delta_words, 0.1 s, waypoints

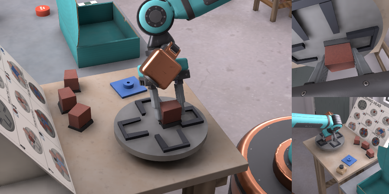R 63 649 842, 17 87 -47, 94 0 34, 48. Camera 725, 1 58 81, 100 -1 0

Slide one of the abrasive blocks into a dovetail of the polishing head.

R right 17 away 6 tipaway 0 close 10
